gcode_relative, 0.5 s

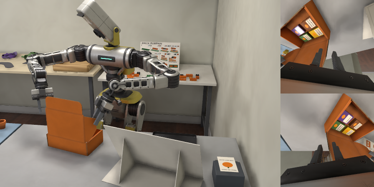R 494 -175 188, 40 37 -84, -68 74 0, 32. L 490 136 186, 42 -35 -84, 65 76 1, 32. Base. Camera 1627 872 853, -86 -37 -36, -39 92 0

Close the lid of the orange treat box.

T1 G91 G1 X29.2 Y-31.0 Z0.0 A7.6 B-5.8 C32.4 S43.0
T2 G91 G1 X28.9 Y33.4 Z0.2 A-7.1 B-5.9 C-32.0 S42.8
